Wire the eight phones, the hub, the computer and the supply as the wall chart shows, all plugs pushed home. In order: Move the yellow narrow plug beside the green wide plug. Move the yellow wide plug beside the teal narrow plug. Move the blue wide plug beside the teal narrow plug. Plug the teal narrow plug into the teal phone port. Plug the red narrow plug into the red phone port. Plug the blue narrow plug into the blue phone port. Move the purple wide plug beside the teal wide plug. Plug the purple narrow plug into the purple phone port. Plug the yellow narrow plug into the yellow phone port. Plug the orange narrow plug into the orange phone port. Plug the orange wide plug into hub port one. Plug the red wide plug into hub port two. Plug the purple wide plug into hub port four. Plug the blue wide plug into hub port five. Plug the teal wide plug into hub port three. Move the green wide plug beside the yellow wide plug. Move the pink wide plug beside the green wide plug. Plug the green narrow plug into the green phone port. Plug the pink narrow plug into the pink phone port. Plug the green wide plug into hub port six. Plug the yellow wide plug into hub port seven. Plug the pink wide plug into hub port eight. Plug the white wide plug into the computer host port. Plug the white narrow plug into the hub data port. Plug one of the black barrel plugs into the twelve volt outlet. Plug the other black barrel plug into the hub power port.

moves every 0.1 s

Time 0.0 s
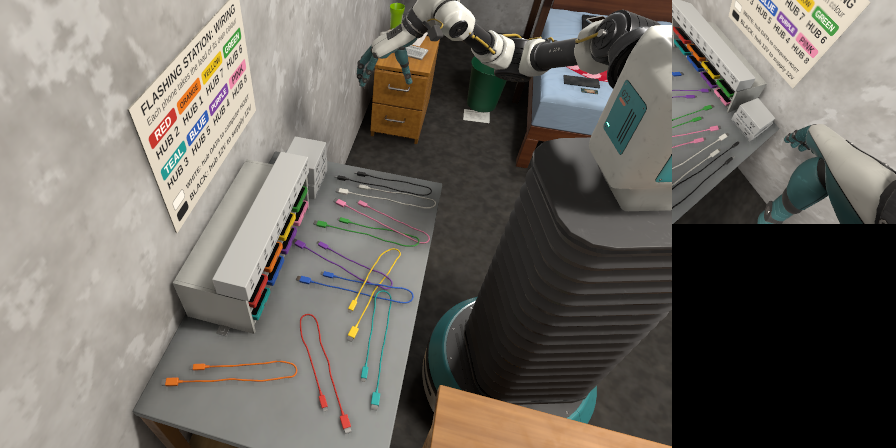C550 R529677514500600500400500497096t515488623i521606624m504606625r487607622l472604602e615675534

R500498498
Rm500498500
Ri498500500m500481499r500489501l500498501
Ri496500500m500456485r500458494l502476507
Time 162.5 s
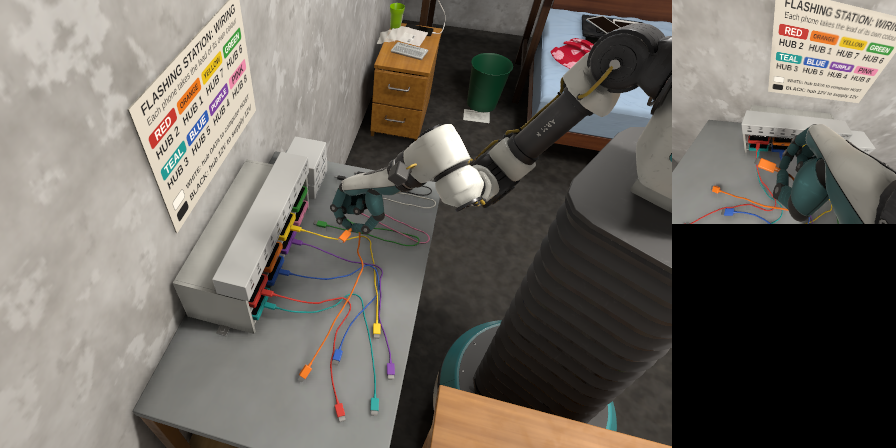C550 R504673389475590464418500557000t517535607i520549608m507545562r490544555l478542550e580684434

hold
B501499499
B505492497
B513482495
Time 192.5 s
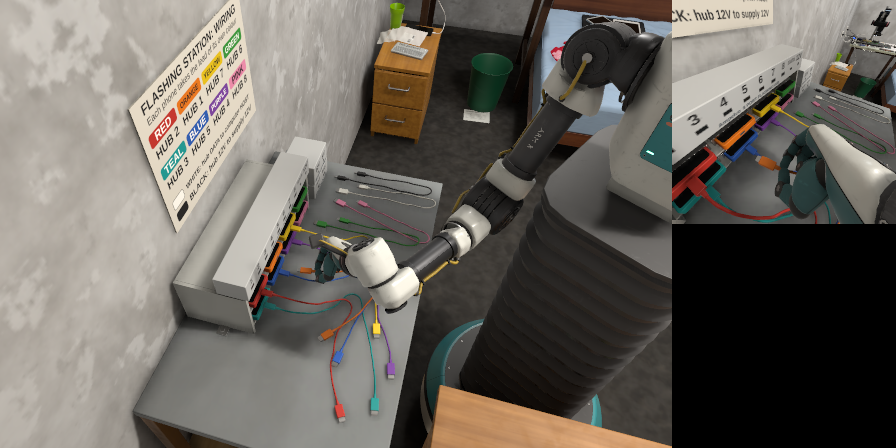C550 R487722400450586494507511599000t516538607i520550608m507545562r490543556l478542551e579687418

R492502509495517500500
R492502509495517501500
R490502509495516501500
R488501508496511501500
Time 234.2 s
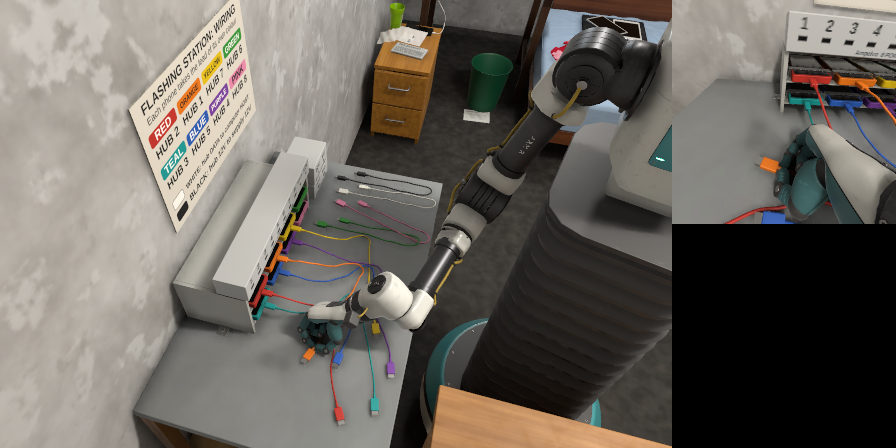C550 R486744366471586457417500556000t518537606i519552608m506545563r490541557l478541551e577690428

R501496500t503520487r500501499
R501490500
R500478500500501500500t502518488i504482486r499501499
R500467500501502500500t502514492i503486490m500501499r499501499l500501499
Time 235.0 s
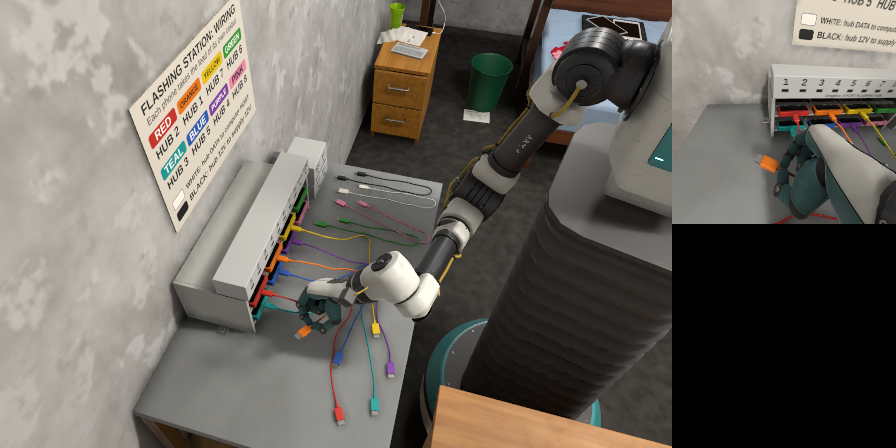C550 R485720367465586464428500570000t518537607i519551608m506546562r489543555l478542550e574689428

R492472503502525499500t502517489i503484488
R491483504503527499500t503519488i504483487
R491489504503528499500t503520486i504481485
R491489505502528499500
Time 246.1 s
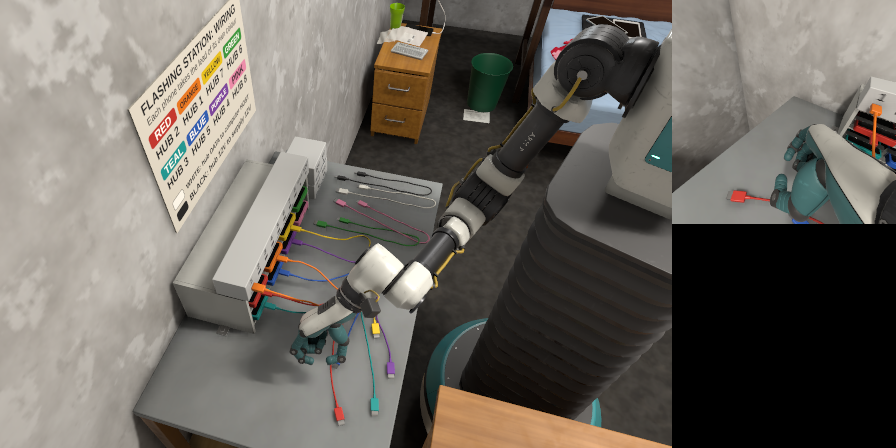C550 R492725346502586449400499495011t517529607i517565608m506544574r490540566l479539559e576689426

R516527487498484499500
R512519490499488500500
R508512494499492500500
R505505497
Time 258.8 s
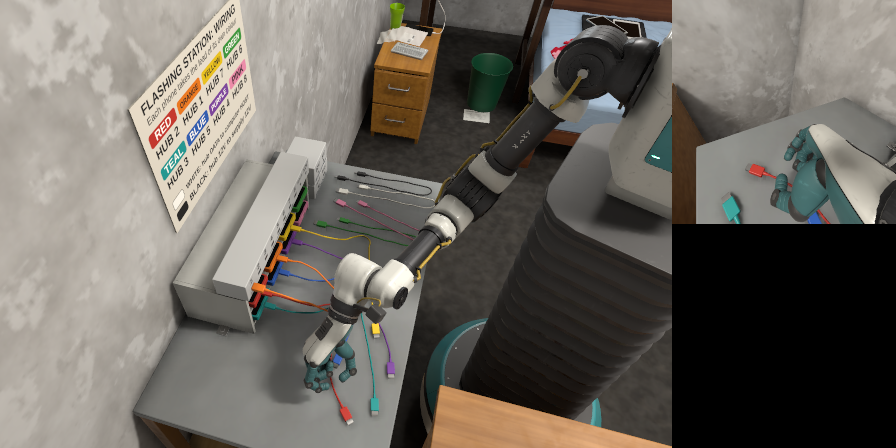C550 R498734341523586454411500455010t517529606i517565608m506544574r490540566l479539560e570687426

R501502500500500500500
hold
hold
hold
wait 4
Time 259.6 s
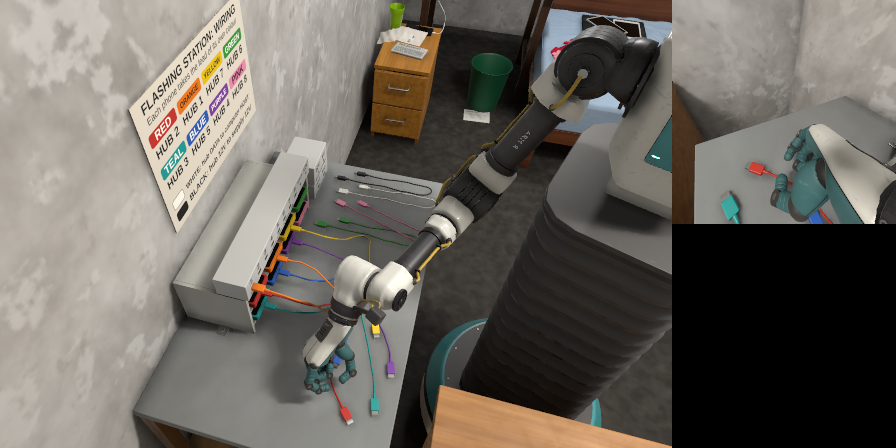C550 R498735341523586454411500455010t517529606i517565608m506544574r490540566l479539560e570687425

R504505495
R506511490
R508516487
R507517488500499501500
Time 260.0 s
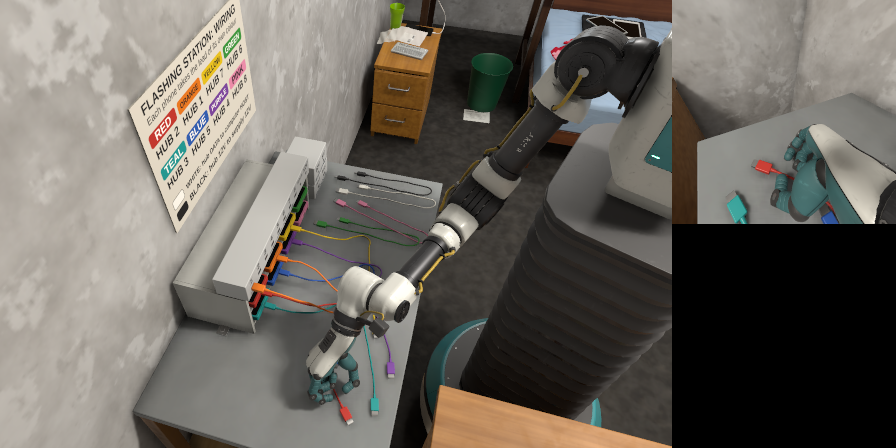C550 R500741337524586454411500455010t517529606i517565608m506544574r490540566l479539560e572688421

R506515491
R503510496
R502505499
hold
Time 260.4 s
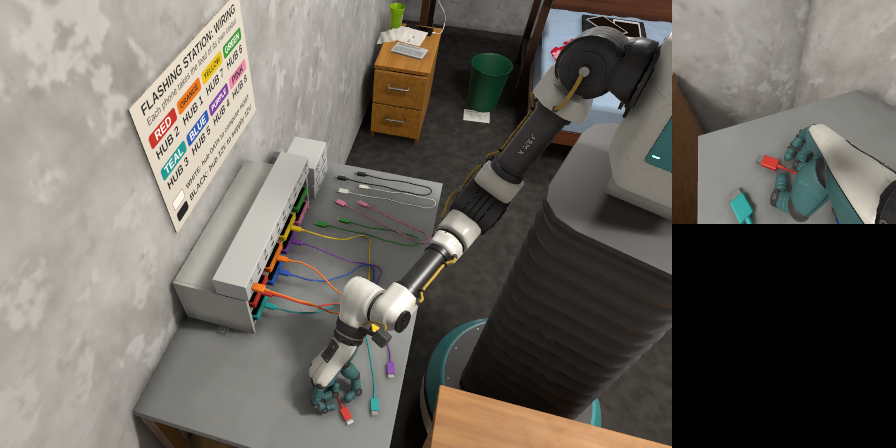C550 R501745335523586454411500454010t517529606i517565607m506544574r490540566l479539560e573688418

hold
R502500500t500505500i500495500
R503500501
Ri501495500
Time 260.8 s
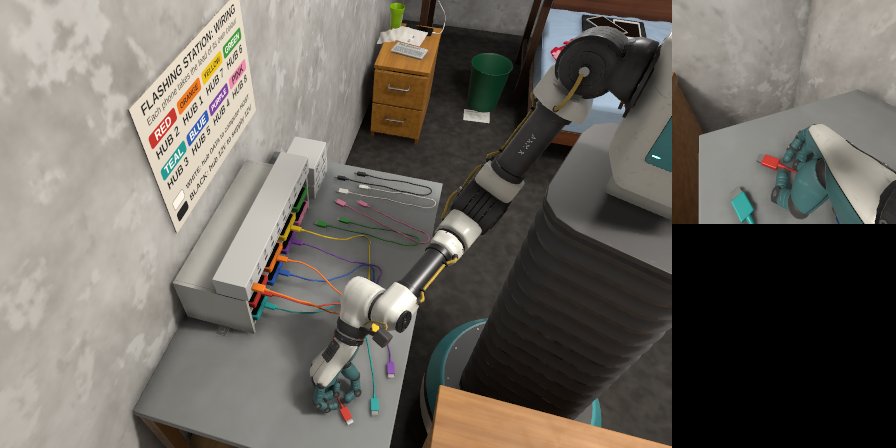C550 R501745335523586454411500454005t518533606i518562608m506543574r490540566l479539560e573688418

Ri501495500
Ri501495500
Rt499501500i500495500
Rt499503500i500495500
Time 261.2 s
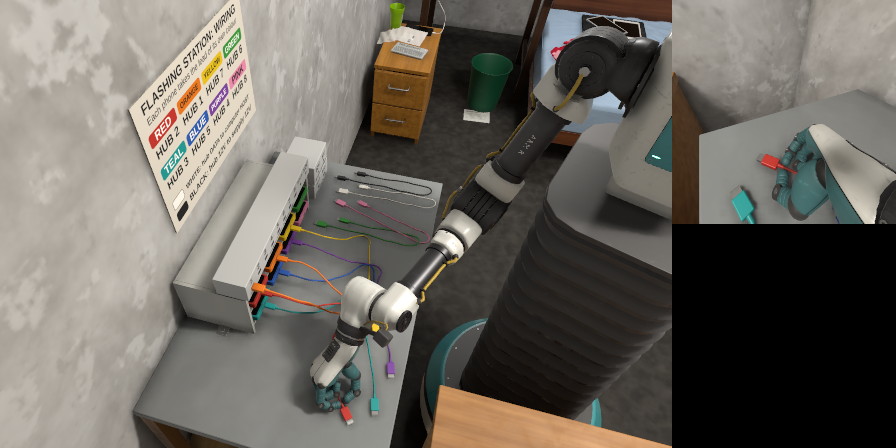C550 R501745335523586454411500454000t518535606i519556608m506543574r490540566l479539560e573688418

Ri500495500
Rt500503501
Rt500503501
Rt500503500i500499500
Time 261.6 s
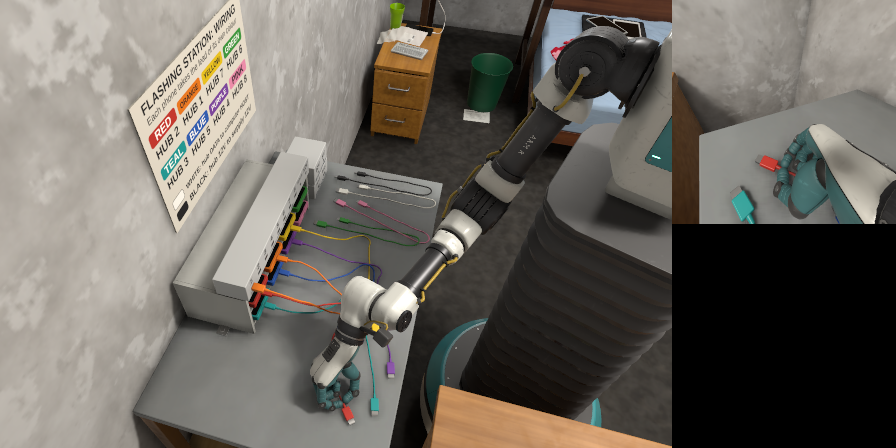C550 R501744335523586454411500454000t518538607i519553608m506543574r490540566l479539560e573688418

Rt500503498i501496498l500500499
Rt500503498i501495497m500500499r500500499l500500498
Rt500504498m500500498r500500498
Rt500505498i501494497m500500497r500501498l501500498
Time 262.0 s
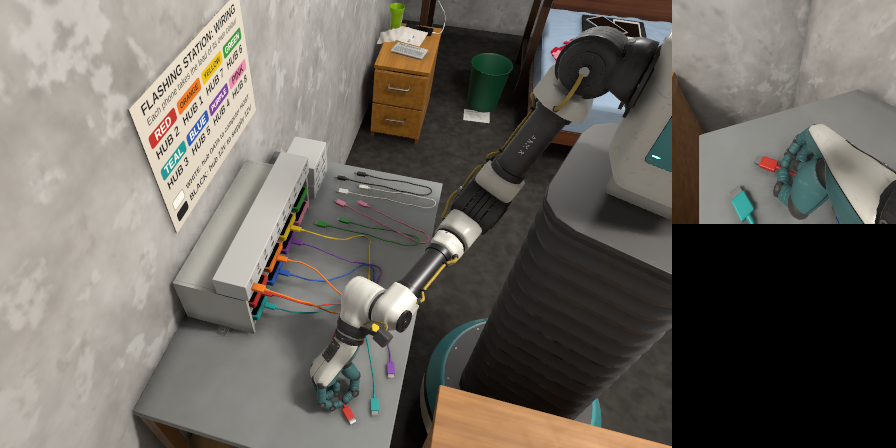C550 R501745335523586454411500454000t518537606i519552608m506543573r490540565l478539558e573688418

Rt500505497r500501498
Rt500506497i501493496m500500498r500501498l501501498
hold
Rt501508496i502492495m500500498r500500498
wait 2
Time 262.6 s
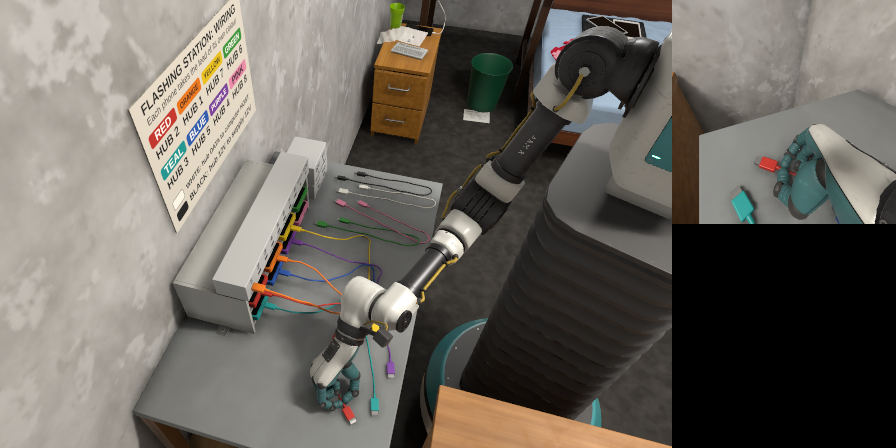C550 R501745335523586454411499454000t518537606i519552608m506544569r490541561l479540556e573688418

R501496500t501510495i502490494m500500499l500500499
R501493500
R501487500t501511494i502489493m500500499r500501498l500500499
R501484500t501512493i502488492m500501498l500501498
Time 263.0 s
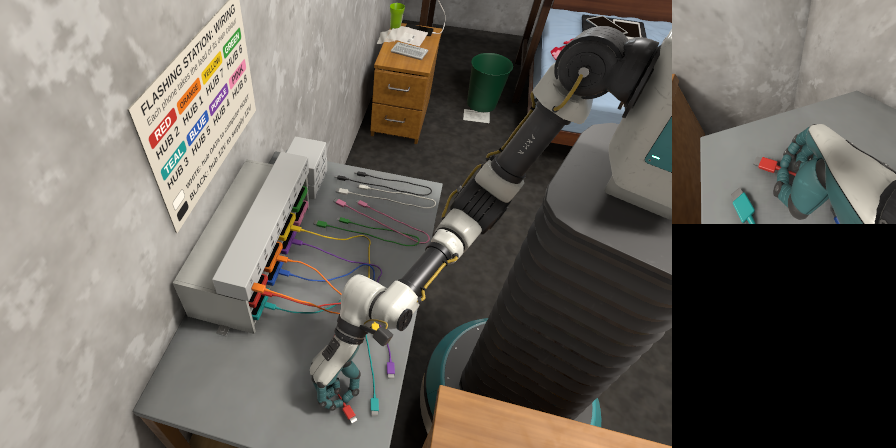C550 R501742335523586454411500454000t518537607i519552609m506544568r490541561l479540555e573688419

R501484500t501510494i502490493m500500497r500501497
R501488500m500500497l500501498
R501493500m500500497r500501498l500501498
Rm500501498r500501498
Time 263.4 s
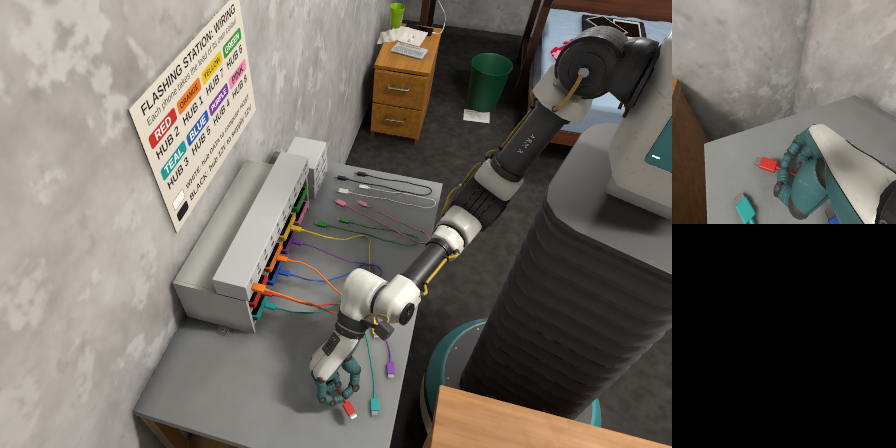C550 R501738335523586454411500454000t518537607i519552608m506544565r490542558l478542553e573688420

hold
hold
R503494503500505500500
R505489506500511500500
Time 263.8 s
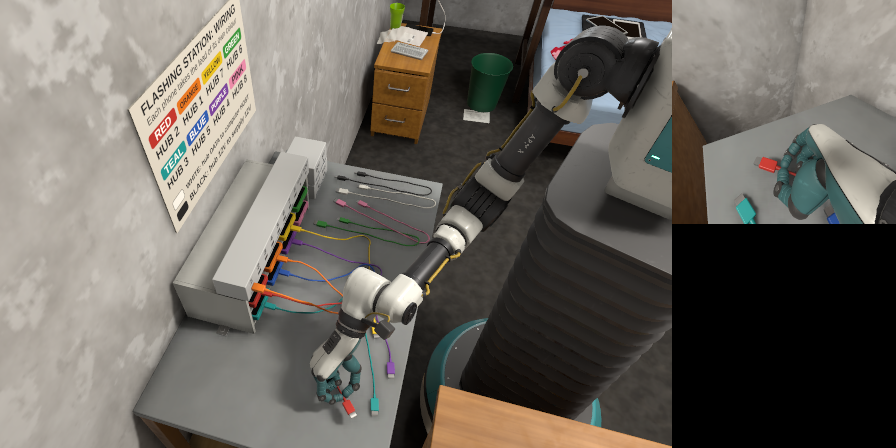C550 R501737336522586454410500456000t518537607i519552608m506545563r490543556l478542551e574688421

R507485509500517500500
R507482510500520500500t501512493i502488492m500500499
R508481511500521500500t502514492i503487491
R508482511500521500500t502516490i503485489
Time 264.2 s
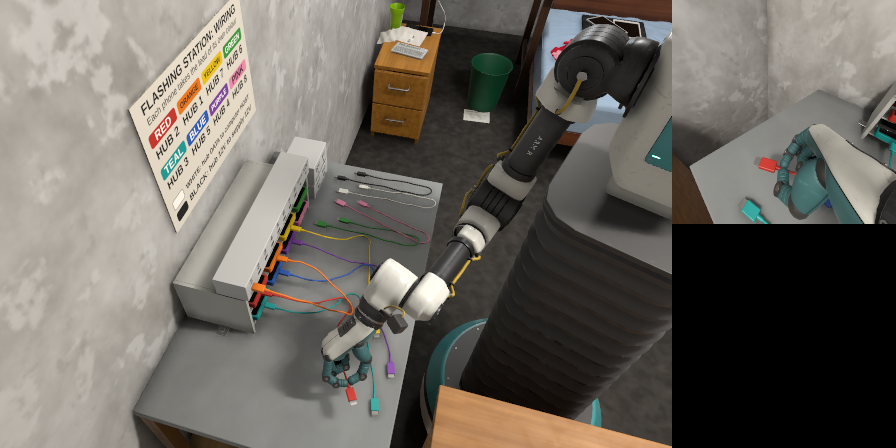C550 R504730340507586449401500486000t518538607i519552609m507545562r490543556l478542551e583691423

R507482511500521500500t502518489i503483487
R507481513500521500500t503520487i504482485
R506481515501521500500i504481484
R506481517502521500500t503520486
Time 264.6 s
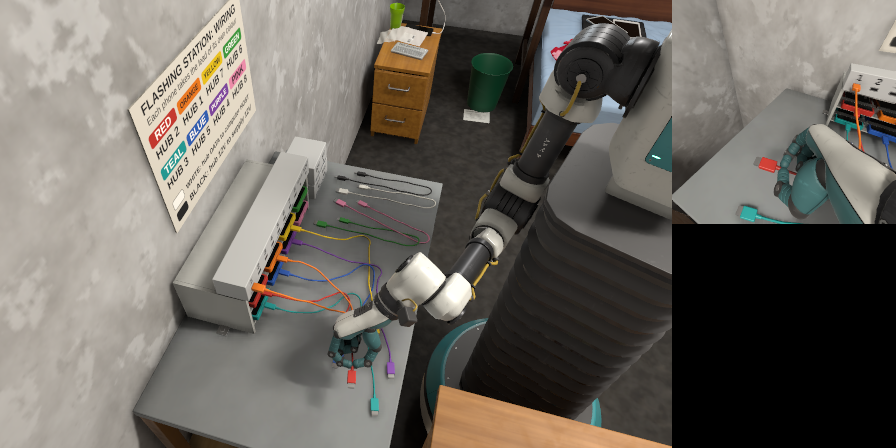C550 R505722346492586449401500517000t517538607i519552609m507545562r490543556l478542551e591693422

R505481520502521500500
R504482522502521499500
R504482522502521499500
R504482521502521499500
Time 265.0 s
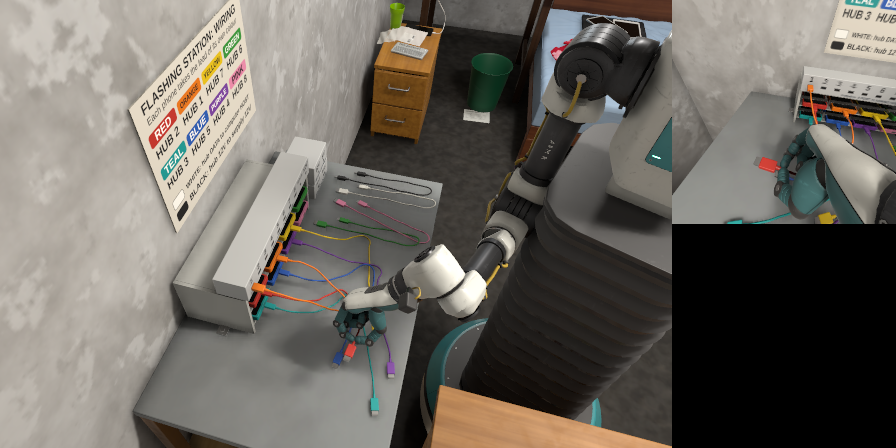C550 R506715356478587456411500546000t517538607i519552609m507545562r490543556l478542551e596693420

R504482521502521499500
R504481521502522499500
R503479521501522499500
R500479520501523499500
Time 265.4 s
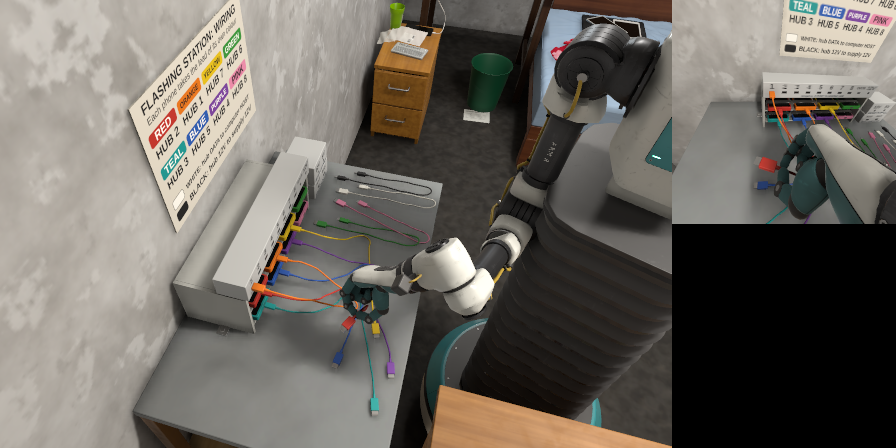C550 R507707366466588466430501571000t517538607i519552609m507545562r490543556l478542551e596693417

R492484519501524500500
R483490517500524501500
R478494516500523501500
R477495515500521501500t503519488i504482486l500500499
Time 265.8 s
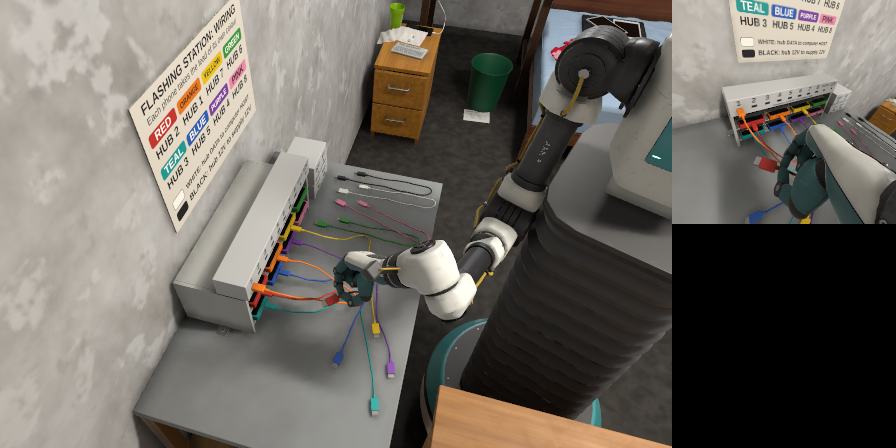C550 R501704373456587477455500589000t517538607i519552609m507545562r490543556l478542551e587691413

R478495515500521501500t502515491i503486489r500501499
R479496514500521501500t501510494i502490493m500501499
R480498512500521501500
R481500510499521501500
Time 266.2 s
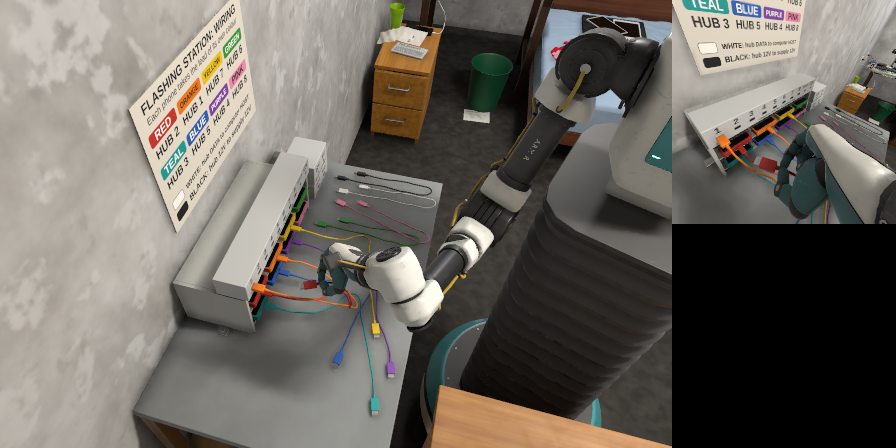C550 R491703379450586492484500599000t517538607i519552609m506546562r490544556l478542550e575687409

R483503507499521500500m500500501
R484504505499521499500
R486505503499520498500
R487505503498519498500t501511494i502489492
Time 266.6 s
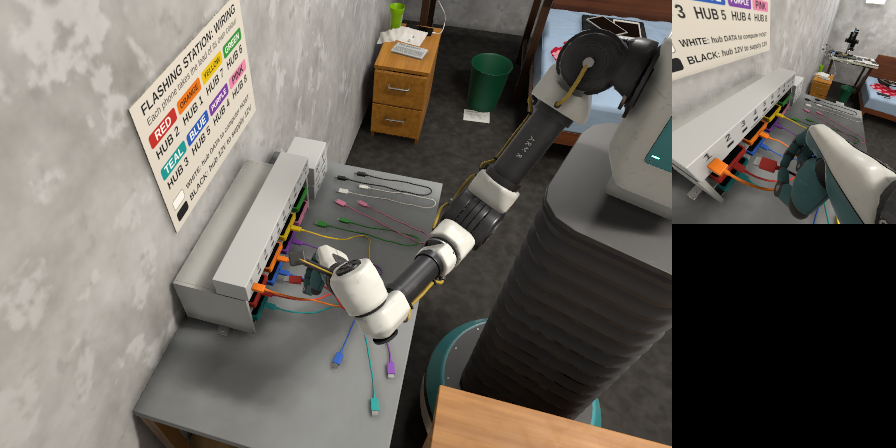C550 R483705382451587506514502599000t517538607i519552609m506546562r490544556l478542550e565680402

R489504503498515499500t501510494i502490493
R493502502499510500500t501511494i502489492
R497500501500505500500t501510494i502489493
R500498501i502490493
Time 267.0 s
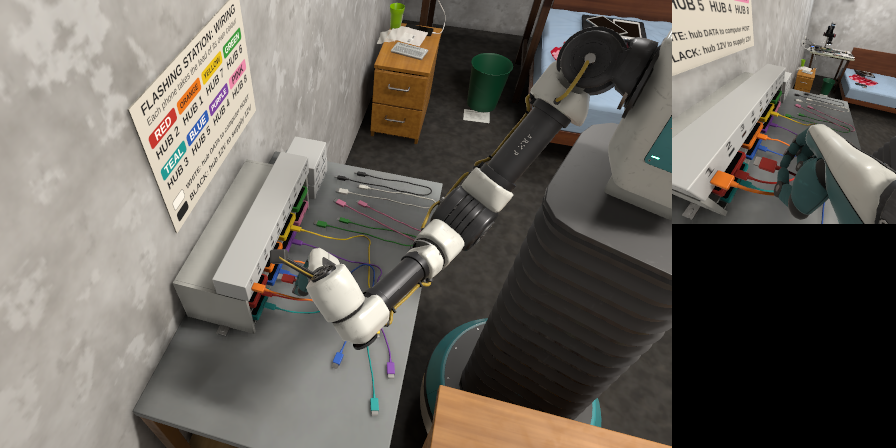C550 R480707384453587513531503595000t517538607i519552609m506546563r490544556l478542550e559675398

hold
hold
hold
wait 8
R496497502
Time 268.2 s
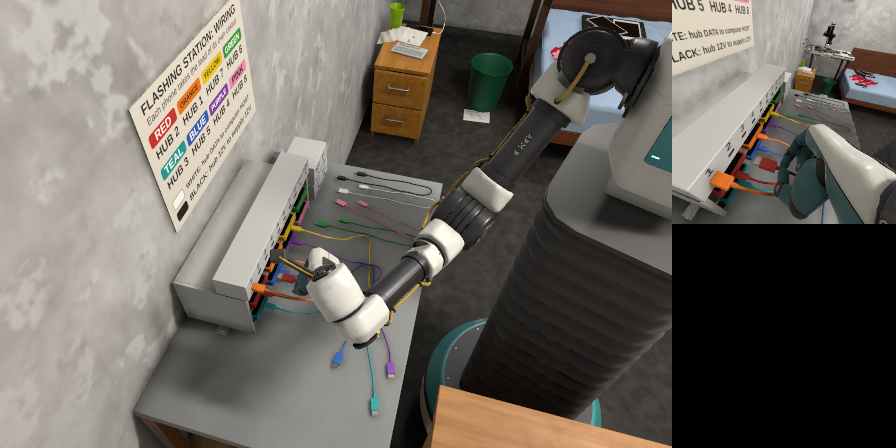C550 R480707384453587512530503595000t517538607i519552609m507546563r490544556l478542550e559675398

R491497504501499500500
R487497505503498499500
R486498504
R487497504502499500500
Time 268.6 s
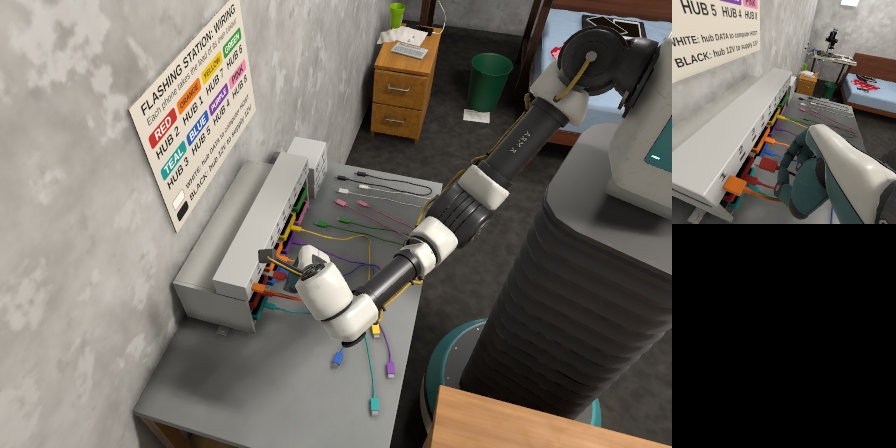C550 R475707385454587514529500596000t517538607i519552609m507546563r490544556l478542550e556672397

R490497504
R493497503
R495498502
R496498501
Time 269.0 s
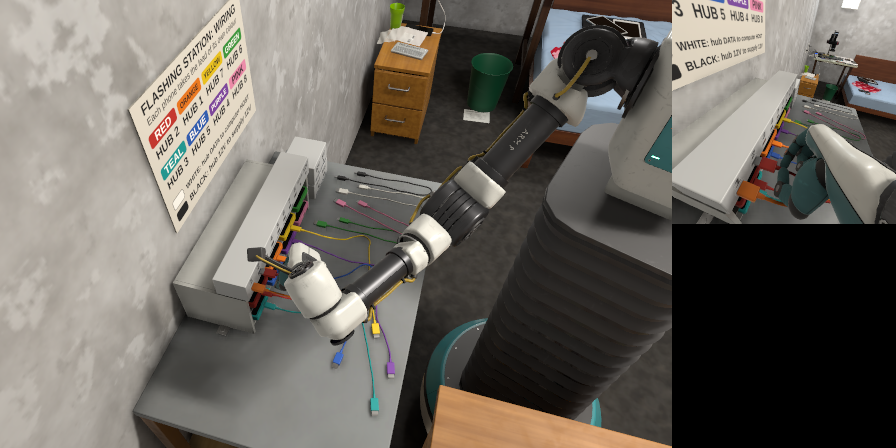C550 R470707387453587515528499596000t517538607i519552609m507546563r490544556l478542550e553669396

R497498501
R498497501t502511494i503489493
Rt502513492i503487491m500499500
Rt502515491i503485489
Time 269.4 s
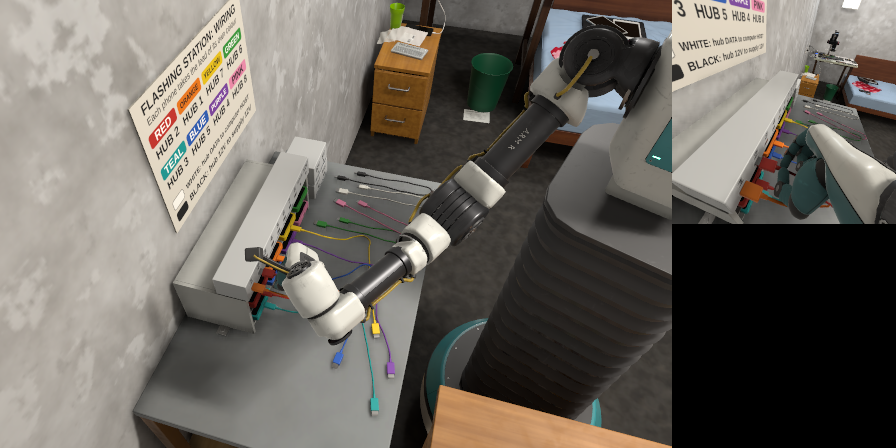C550 R470707387454587515528499596000t517538607i519552609m507546563r490544556l478542550e553668396

Rt503517490i504484488
R499498502t503520487i504481485
R497498502t503521486
R495498502i505481484
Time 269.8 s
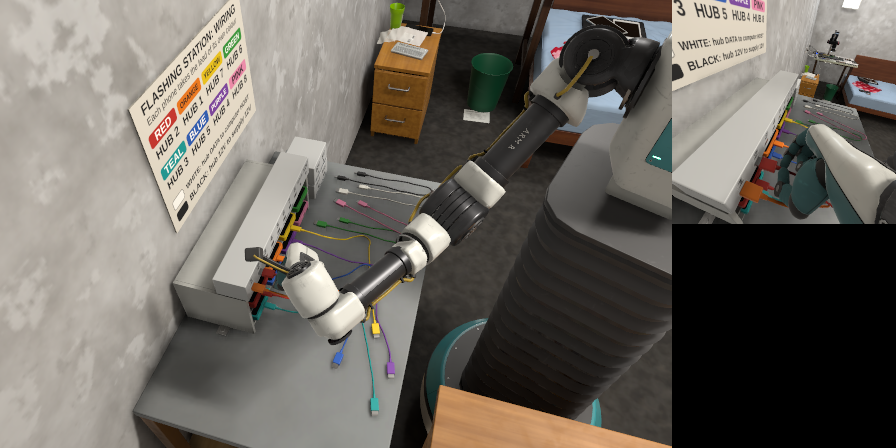C550 R469707387454587515528499596000t517538607i519552609m507545563r490544556l478542550e552668396

R493497503
R492496503
hold
hold
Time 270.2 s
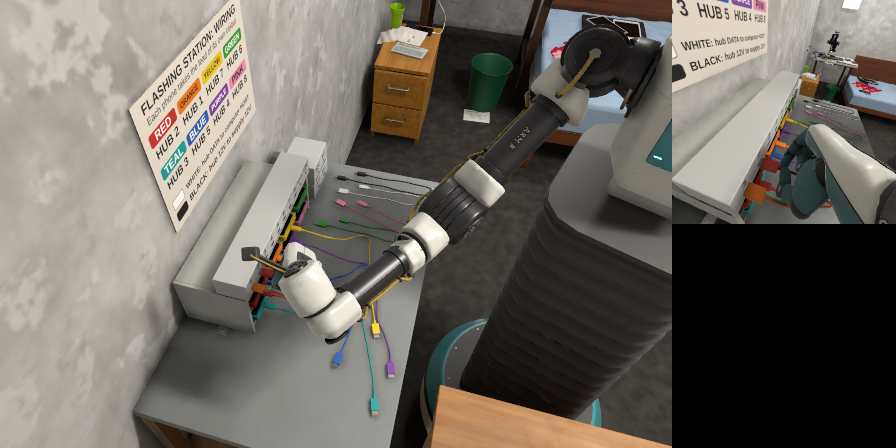C550 R468707387454588515528499596000t515539606i519552609m507545563r490544556l478542550e551667395

hold
hold
R495497502498500502500
R494497503495500502500
R494497503493500503500
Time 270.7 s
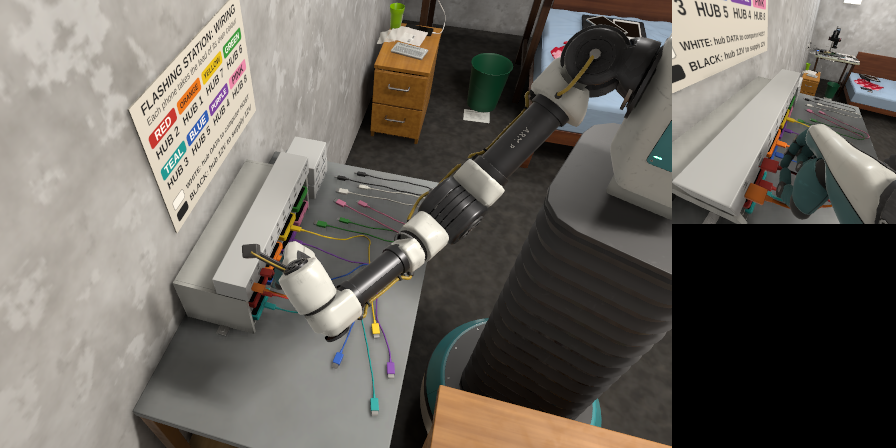C550 R468707387453587512528502596000t515539606i519552609m507545563r490544556l478542550e551668397

R496497502494500502500
R496496502500500501500
R495496502506500499500
R494496501508500498500
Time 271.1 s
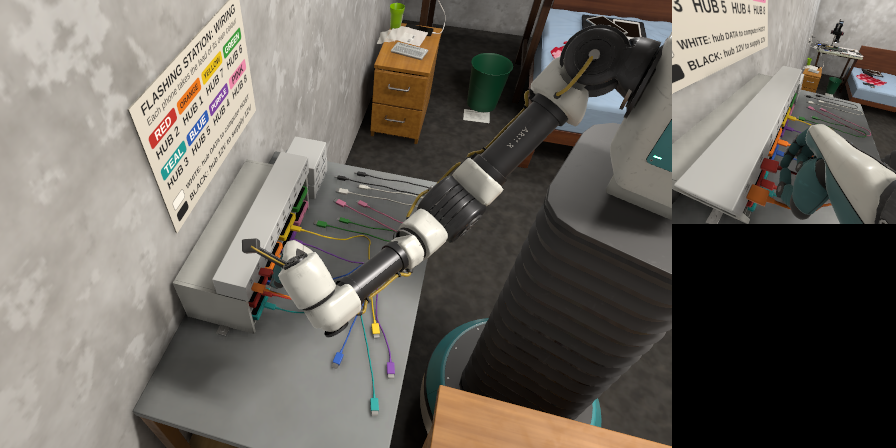C550 R467707387453587511528503596000t514539606i519552609m507545563r490544556l478542550e551668397

R494496501509500498500
R494497502509500498500
R494496502508500499500
R494496503503499500500
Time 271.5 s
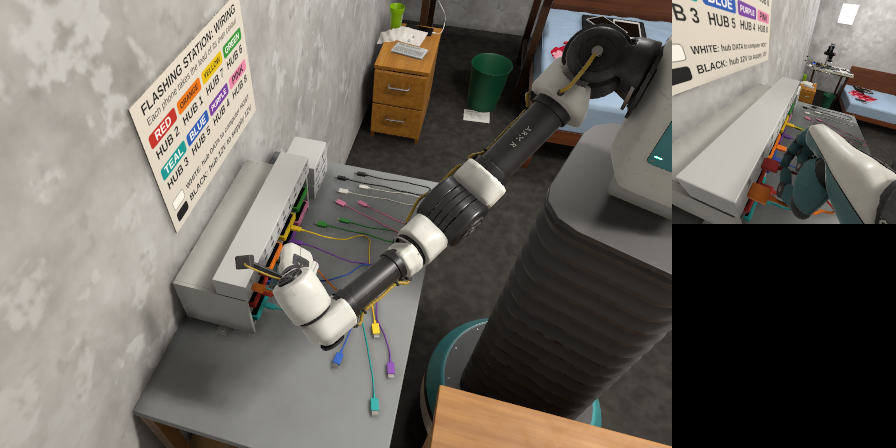C550 R467707387456587522528490595000t514539606i519553609m507545563r490544556l478542550e550663391

R494497503497499502500
R493497504494500503500
R493497504493500503500
hold
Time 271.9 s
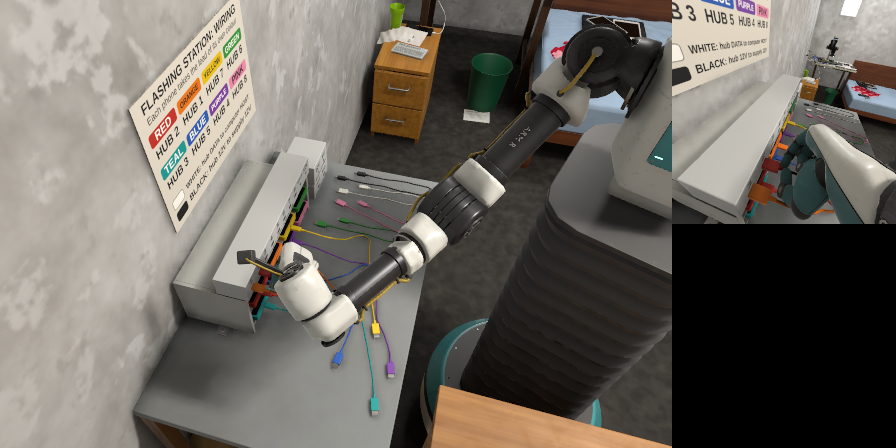C550 R467706387454587517528496596000t513539606i519553609m507545563r490544556l478542550e550665394

hold
hold
R496497503t506517489i504482485m500500501r500499501l501499501
R498497502t505507497i502493493m500500504r500498503l500500503
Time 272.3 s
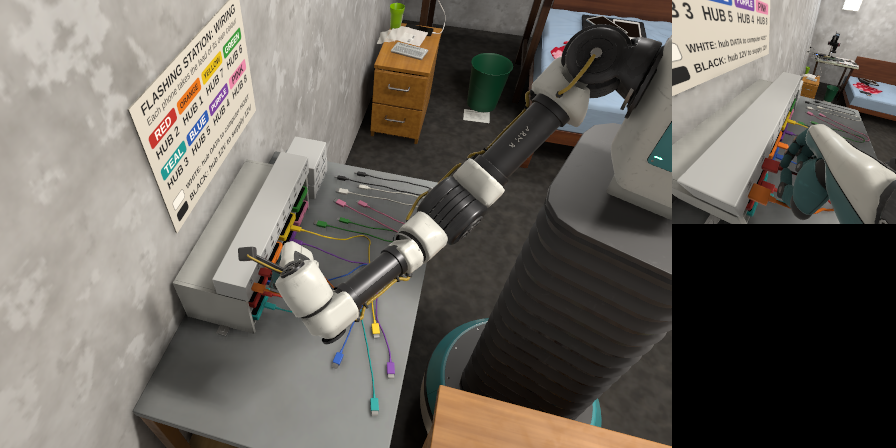C550 R467706387454587515528498596000t514539606i519553609m507545563r490543556l478541551e551666395

R499497502t504495500i499507498m500499508r500499505l501498506
R501497501t504490502i499512499m500500508r500498505
R504497501t503489502i498513500m500500506
R507497500i498510501m500500502r500500502l500500502
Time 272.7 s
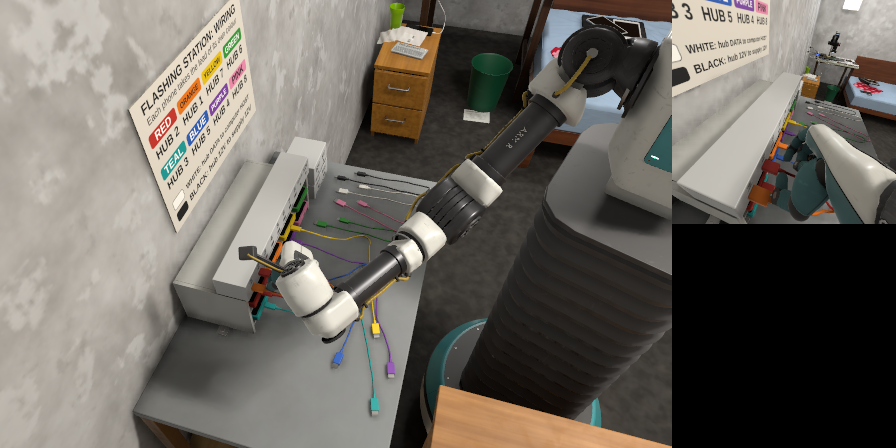C550 R467706388453587515528498596008t517531607i518563608m507544572r490541562l479540556e551667396

R508494499t501496500i499502500m500499503r500500502l500500502
R509490497t500500499i500499500r500500502
R512485496501500503500r500500502l500500501
R516483496502500506500t499502500r500500502l500500501
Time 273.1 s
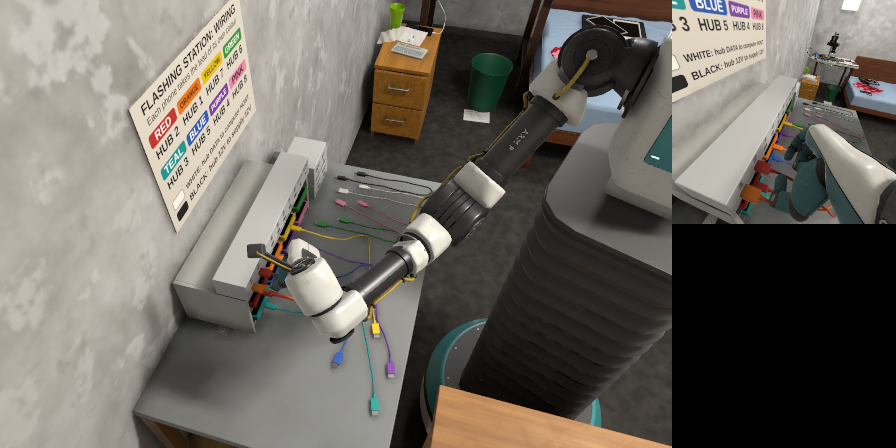C550 R471702386451586516528498596011t518528606i517565608m507543575r490541564l478540558e553669396

R517485496502500507500
R514488497502500506500r500499501
R508493499501501504500l501499501
hold
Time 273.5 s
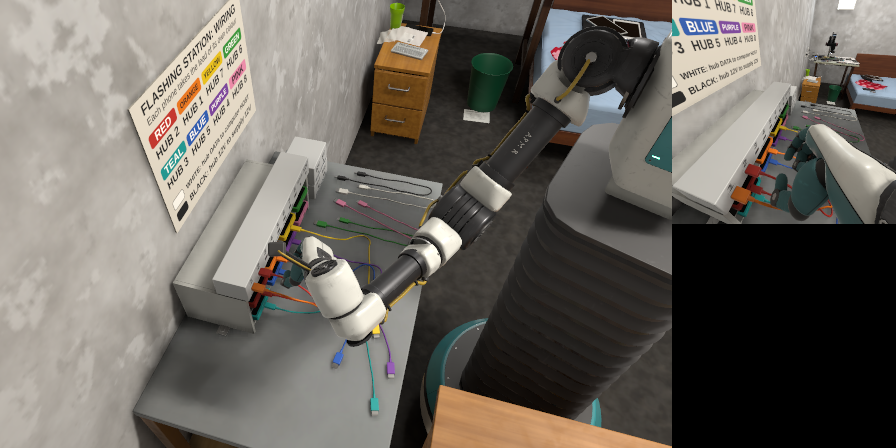C550 R475699385445582518528499596010t517529607i517565608m507543575r490540566l479539560e558673397

hold
B500501500
B497507498
B493517494
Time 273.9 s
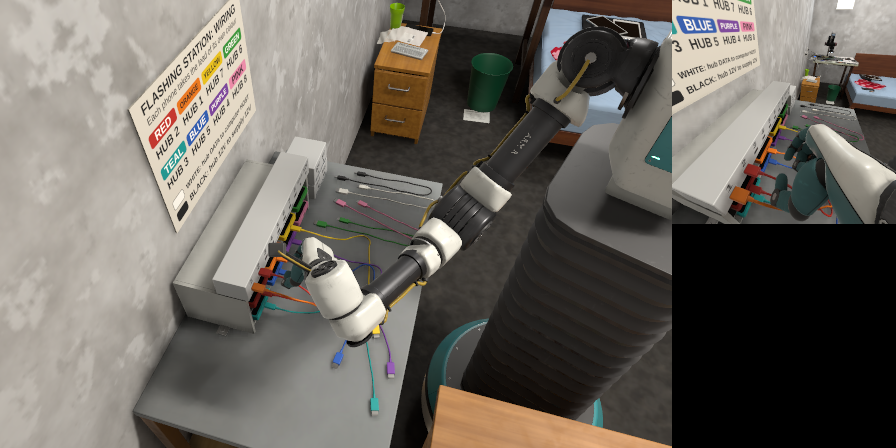C550 R476699386445582518529498596010t517529607i517565608m507543575r490540566l479539560e559673397

B491524492
B492522493
B496512497
hold
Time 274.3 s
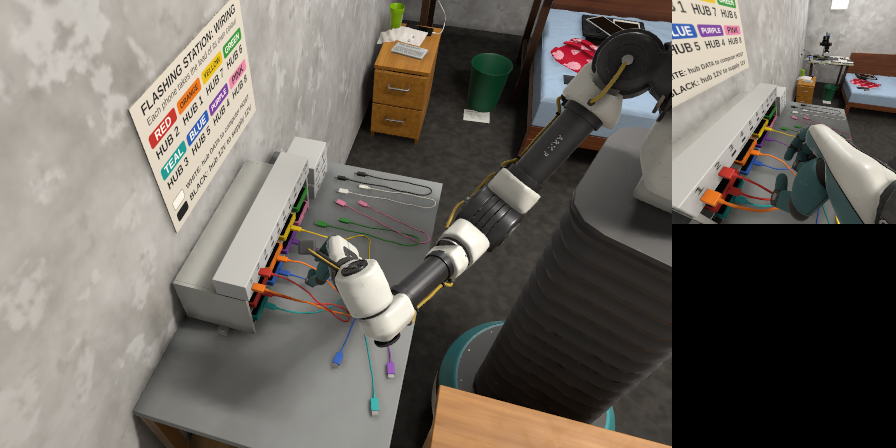C550 R487697385445581519530499595010t517529607i517565608m507543575r490540566l479539560e567673396

hold
hold
hold
hold
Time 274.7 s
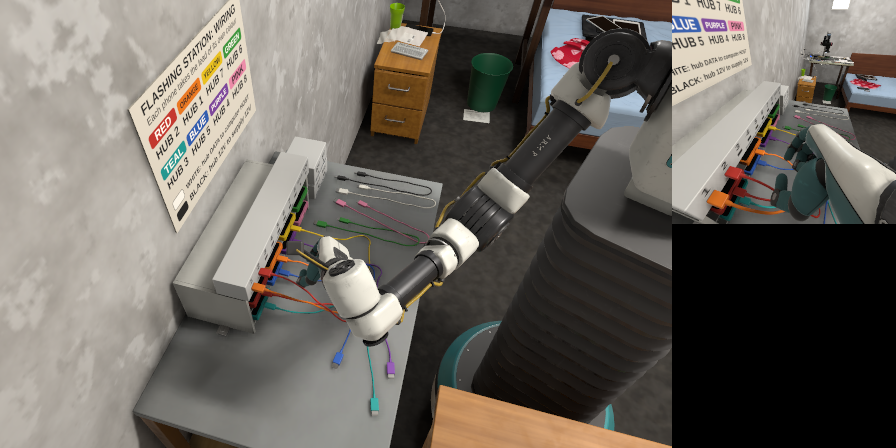C550 R483699386446582519531498595010t517529607i517565608m507543575r490540566l479539560e567673396

hold
hold
hold
hold
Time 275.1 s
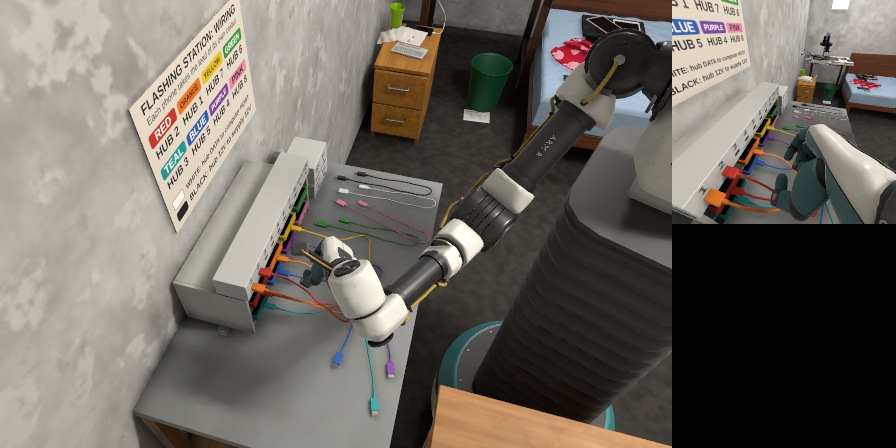C550 R484699386445582519530498595010t517529607i517565608m507543575r490540566l479539560e567673396

hold
R506498499500495500500
R512498496500489500500
R518499494500482500500
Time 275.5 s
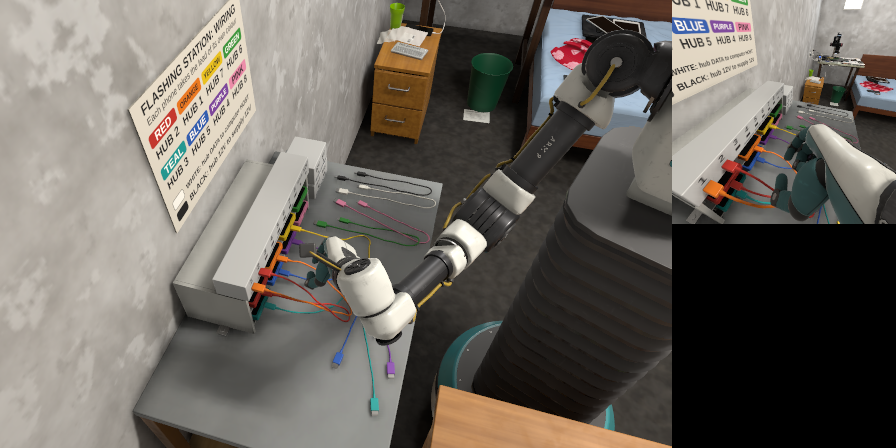C550 R486699385444582515523498597010t517529607i517565608m507543575r490540566l479539560e570676398

R520499493499477499500
R523500492499474499500
R523500491500473499500
R524500492500473499500
